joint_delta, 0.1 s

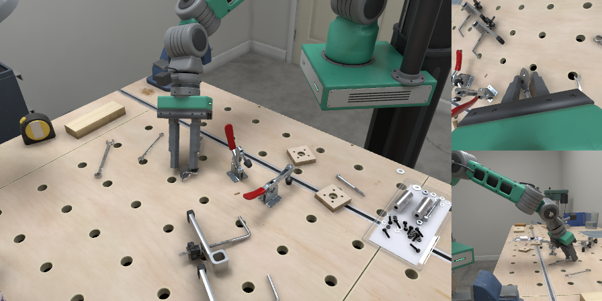R joints -27 40 12 72 -33 29 159, 560 442 22, 8 57 -82, 95 -29 -12, 32. Torso joints 533. Camera 508 1107 566, -5 -79 -61, -100 7 -1

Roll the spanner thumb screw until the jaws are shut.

R498493497501502511504540
